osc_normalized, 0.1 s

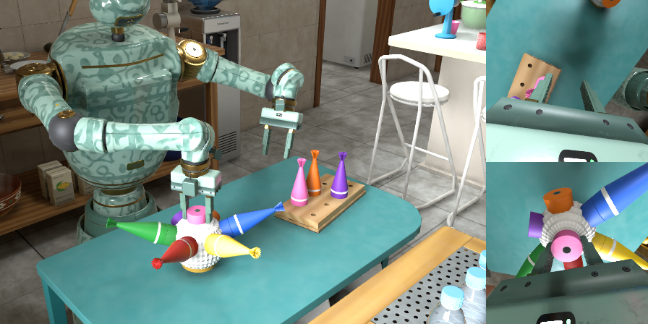R 605 -51 144, 0 0 -100, 82 58 0, 50. L 518 271 196, 18 -32 -93, -89 -46 -1, 55. Base. Camera 1556 -628 803, -72 54 -42, 60 80 0

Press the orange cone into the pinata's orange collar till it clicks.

[-0.001, -0.002, -0.012, 0.000, -0.001, -0.028, 0.20, 0.000, 0.093, 0.009, 0.101, 0.045, 0.003, 0.00, 0.000, 0.000, 0.000]
